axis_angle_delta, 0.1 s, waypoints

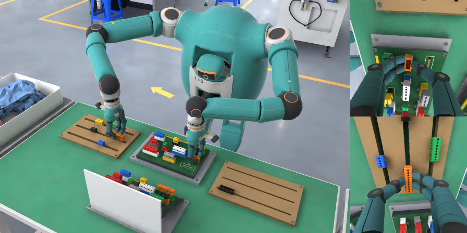R 474 -260 46, -4 0 -100, -100 0 4, 10, tips 0 -14 145, 12 13 146, -12 13 147. L 455 78 47, -7 0 -100, 100 0 -7, 10, tips 0 13 144, 12 -14 146, -12 -14 146. Base. Camera 1302 400 880, -73 -35 -58, -44 90 2

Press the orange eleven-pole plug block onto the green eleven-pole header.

right position: 0.0 0.0 1.9; rotation: 0.08 0.90 -0.42 0.1; gripper: 0.0; thumb: 0.0 1.6 -0.7; index: 0.0 -1.1 -0.5; middle: 0.0 -1.3 -0.6
left position: -0.1 0.0 -0.3; rotation: -0.06 0.97 0.25 0.1; gripper: 0.0; thumb: 0.0 0.0 0.0; index: 0.0 -0.1 0.0; middle: 0.0 -0.1 0.0
base: -0.1 0.0 0.0
